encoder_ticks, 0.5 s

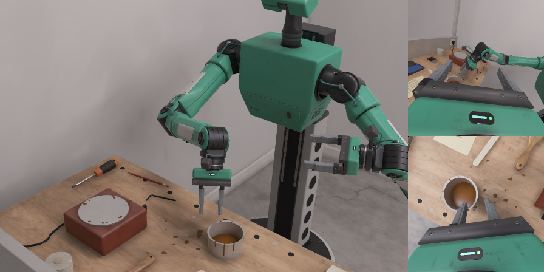R joints 70 -2 -63 72 -131 84 26, 699 149 991, 36 26 -90, 59 -81 0, 42. L joints 26 55 8 101 -52 71 -40, 565 374 1216, 37 -93 -7, -92 -37 13, 110. Torso joints 647. Camera 1622 854 1854, -69 -55 -47, -63 77 2
2841,2027,1331,2863,552,3002,2349,42,2344,2673,2136,3199,1452,2860,1595,110,647

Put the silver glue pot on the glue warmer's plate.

2835,2012,1323,2823,546,2974,2335,35,2344,2673,2136,3199,1452,2860,1594,110,647
